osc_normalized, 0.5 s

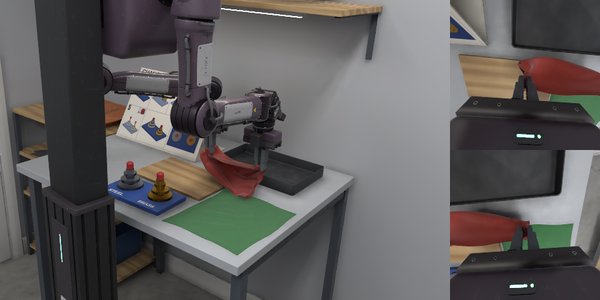R 423 -162 99, 2 0 -100, 10 -99 0, 9. L 403 40 99, 2 1 -100, 10 -100 0, 5. Base. Camera -681 -1012 674, 69 63 -36, 68 -73 5

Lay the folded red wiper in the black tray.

[0.627, -0.087, -0.013, 0.021, -0.240, 0.001, 1.00, 0.630, -0.085, -0.016, 0.021, -0.245, 0.005, 1.00, 0.000, 0.000, 0.000]
